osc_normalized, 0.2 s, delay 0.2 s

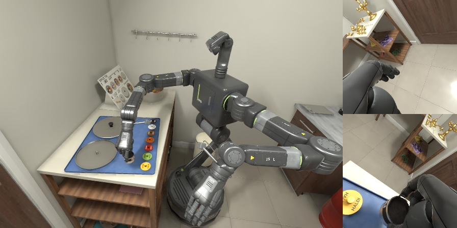R 553 65 90, 0 0 -100, 52 86 0, 31, tips 15 15 124, 15 77 125, 7 44 63, -10 41 56, -22 42 51. L 379 453 166, 0 0 -100, -94 -34 0, 96, tips 15 12 123, 21 -106 124, 4 -106 125, -13 -107 122, -28 -104 102. Base. Camera 620 681 747, -37 -75 -55, -91 41 5

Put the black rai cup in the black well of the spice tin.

[-0.110, -0.221, 0.155, -0.003, -0.003, -0.125, 0.66, 0.000, 0.000, 0.000, 0.000, 0.000, 0.000, 0.000, 0.000, 0.000, 0.000, 0.000, 0.000, 0.000, 0.000, 0.000, 0.000, 0.000, 0.000, 0.000, 0.000, 0.000, -1.00, 0.000, 0.000, 0.000, 0.000, 0.000, 0.000, 0.000, 0.000, 0.000, 0.000, 0.000, 0.000, 0.000, 0.000, 0.000, 0.000, 0.000, 0.000]
